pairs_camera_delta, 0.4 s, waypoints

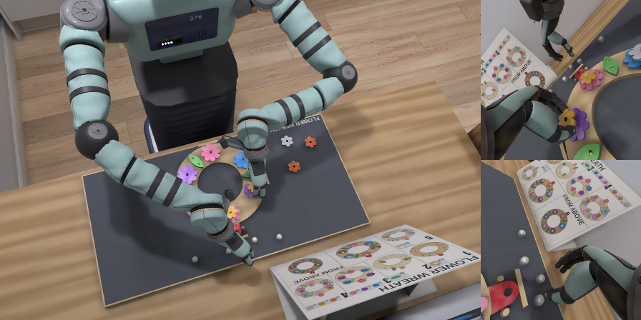R -4 238 1056, -5 41 91, 74 63 -24, 39, tips 13 13 105, 21 65 106, 6 65 105. L 40 75 1138, -5 41 91, -31 -87 38, 27, tips 13 -19 104, 21 -58 105, 6 -58 105. Base. Camera 1128, 5 -41 -91

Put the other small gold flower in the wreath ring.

R: position x=+0 y=+0 z=+0 grip=-1 thumb thumb_x=+0 thumb_y=+0 thumb_z=+0 index index_x=+0 index_y=+0 index_z=+0 middle middle_x=+0 middle_y=+0 middle_z=+0 | L: position x=+0 y=+3 z=+8 rotation rx=-0.1 ry=+0.0 rz=+0.0 grip=-15 thumb thumb_x=+2 thumb_y=-17 thumb_z=-4 index index_x=-1 index_y=+9 index_z=-2 middle middle_x=+0 middle_y=+7 middle_z=-3 | base forward=+0 left=+0 turn_left=+0.0
